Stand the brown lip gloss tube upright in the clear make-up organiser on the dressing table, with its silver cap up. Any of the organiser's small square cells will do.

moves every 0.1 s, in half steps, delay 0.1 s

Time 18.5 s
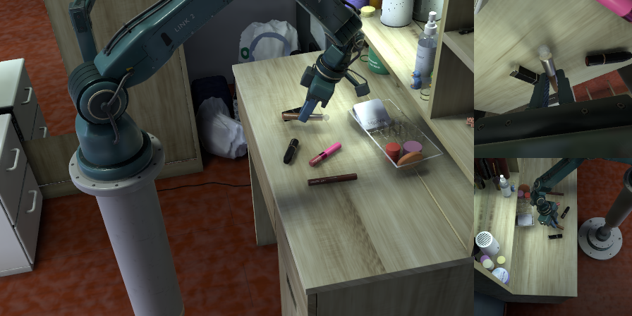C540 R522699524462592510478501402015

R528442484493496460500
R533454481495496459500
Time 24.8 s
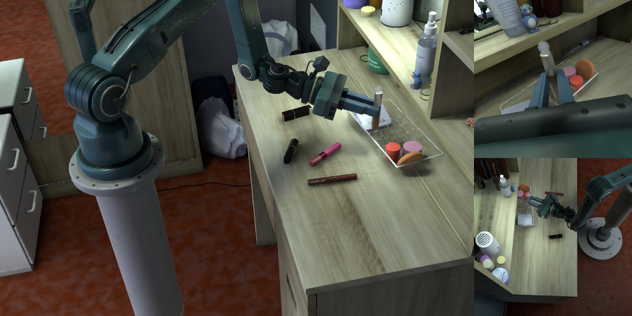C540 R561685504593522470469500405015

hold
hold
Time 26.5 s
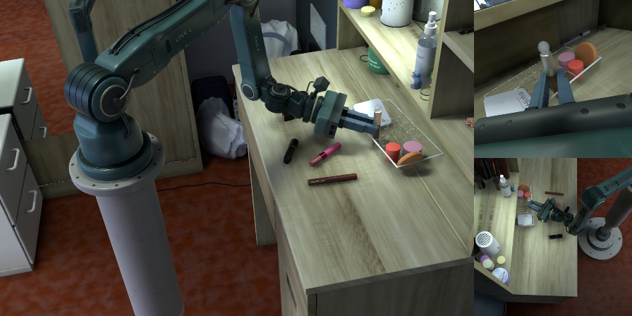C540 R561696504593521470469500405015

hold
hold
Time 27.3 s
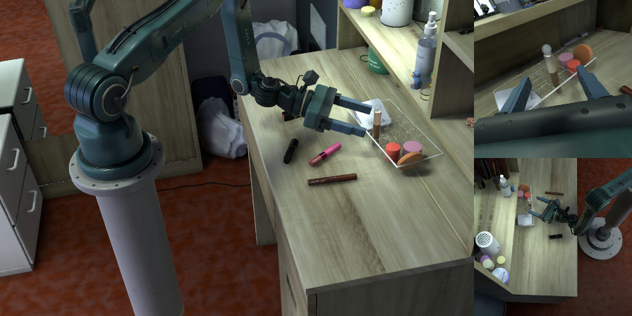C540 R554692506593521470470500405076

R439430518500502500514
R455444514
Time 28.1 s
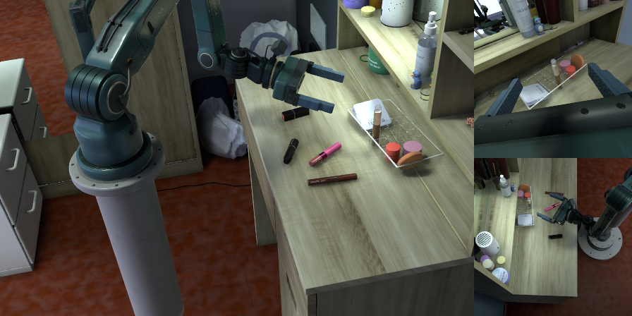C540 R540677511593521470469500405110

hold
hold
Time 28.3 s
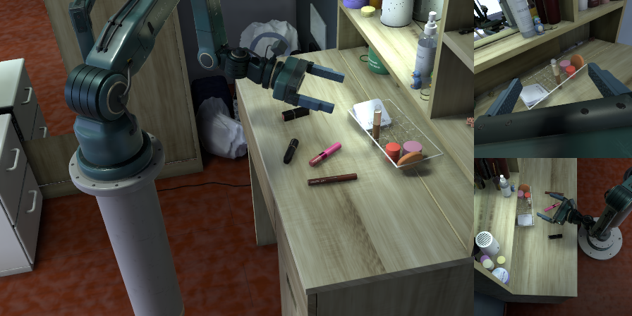C540 R540677511593521470469500405110

hold
hold
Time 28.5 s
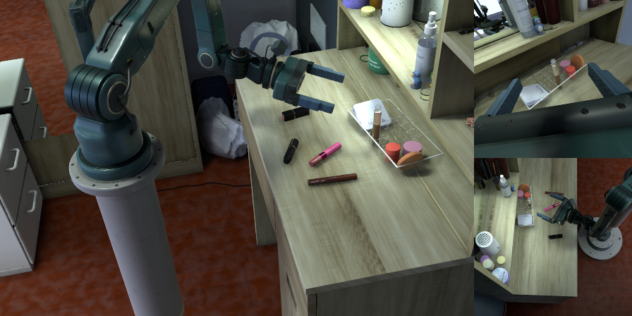C540 R540677511593521470469500405110

hold
hold
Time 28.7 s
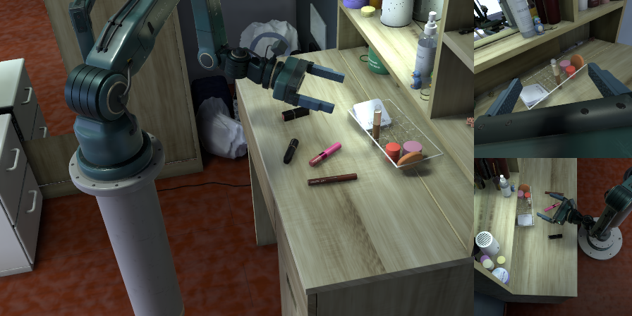C540 R540677511593521470469500405110

done
